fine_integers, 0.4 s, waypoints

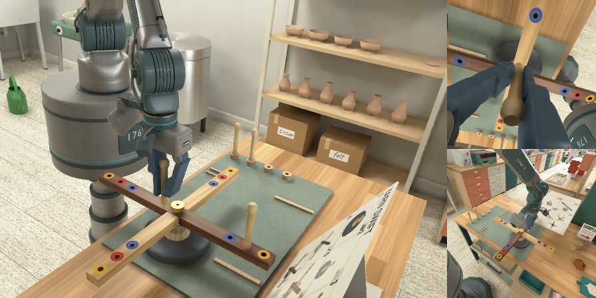R 524 -300 182, 2 1 -100, -100 0 -2, 12. Base. Camera 964 -811 654, -45 75 -48, 84 54 8
52421,-29955,18151,-22064,22043,-131,1236,0,0,0

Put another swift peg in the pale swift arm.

51924,-40363,17930,-22089,22103,-238,48,1,-6,-1
